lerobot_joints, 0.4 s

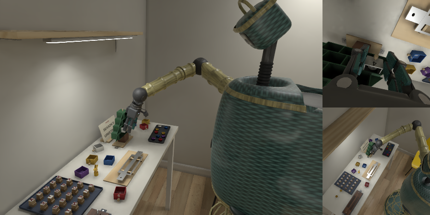R joints 110 51 61 116 -100 -63 61, 737 -212 141, 31 3 -95, -10 100 0, 47. Torso joints 663. Base. Camera 107 846 722, 35 -87 -34, -92 -38 3
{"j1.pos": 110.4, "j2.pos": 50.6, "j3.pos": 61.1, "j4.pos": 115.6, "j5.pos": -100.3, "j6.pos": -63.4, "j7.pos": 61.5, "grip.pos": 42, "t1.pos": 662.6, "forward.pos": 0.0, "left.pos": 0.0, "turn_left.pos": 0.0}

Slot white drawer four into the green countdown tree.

{"j1.pos": 110.2, "j2.pos": 49.8, "j3.pos": 61.0, "j4.pos": 114.2, "j5.pos": -99.9, "j6.pos": -62.9, "j7.pos": 60.8, "grip.pos": 38, "t1.pos": 662.7, "forward.pos": 0.0, "left.pos": 0.0, "turn_left.pos": 0.0}
